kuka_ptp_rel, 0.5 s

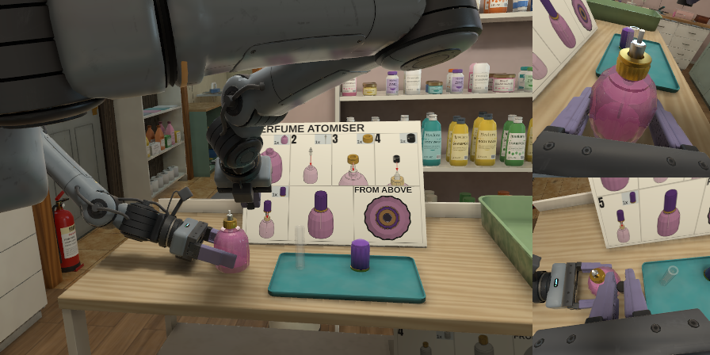R joints 96 29 -112 117 -33 -36 -56, 508 25 162, 57 46 -67, 63 -78 0, 14. L joints 65 49 -119 101 27 -1 -116, 510 86 35, 57 -76 -31, -80 -60 0, 75. Torso joints 756. Base. Camera -92 -607 420, 69 68 -24, 69 -72 -4

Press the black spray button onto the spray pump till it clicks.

R: PTP_REL {A1 0.60, A2 -5.10, A3 2.83, A4 1.12, A5 -4.79, A6 -1.22, A7 5.05}
R: GRIP(0.0)
L: GRIP(64.9)
